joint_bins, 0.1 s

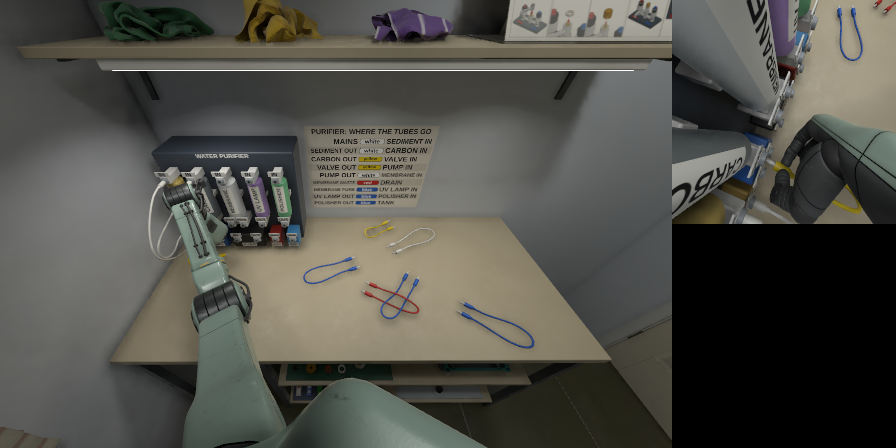R joints 30 55 56 -3 -95 138, 771 -407 142, 75 -3 -66, -64 -29 -71, 0, tips 24 42 128, 25 67 131, 8 54 75, -14 52 66. Torso joints 572. Base. Head -63 43. Camera 67 -75 758, 33 -66 -68, -89 -45 0

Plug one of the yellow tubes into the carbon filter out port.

128 128 128 128 128 128 0 128 128 128 128 128 128 128 128 128 128 128 128 128 128 128 128 128 128
